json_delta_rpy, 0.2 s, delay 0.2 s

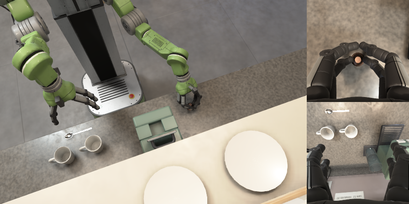R 615 -80 328, 16 6 -98, 0 100 6, 126, tips 18 -74 147, 18 74 147, -18 74 147, -18 -74 147. L 630 373 37, 56 9 -82, 17 -99 0, 0, tips 18 10 143, 18 -5 142, -18 -17 146, -18 18 146. Camera 1020 112 1088, -41 8 -91, 33 94 -6

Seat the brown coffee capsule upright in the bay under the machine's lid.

{"left": {"position": {"x": -0.1, "y": 0.1, "z": 34.2}}}
